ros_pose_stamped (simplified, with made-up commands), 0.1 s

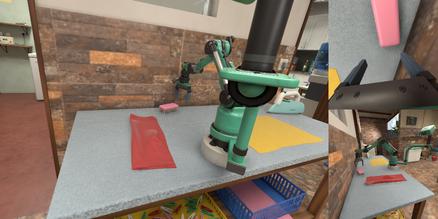R 264 -336 72, 0 0 -100, 91 -41 0, 74. Camera 18 530 317, 35 -87 -34, -91 -40 9
pose: {position: {x: 0.2638, y: -0.3359, z: 0.0720}, orientation: {x: 0.841, y: 0.541, z: 0.000, w: 0.001}}
gripper: {position: 0.0745}

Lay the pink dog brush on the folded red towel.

pose: {position: {x: 0.2698, y: -0.3289, z: 0.0718}, orientation: {x: 0.841, y: 0.541, z: 0.000, w: 0.001}}
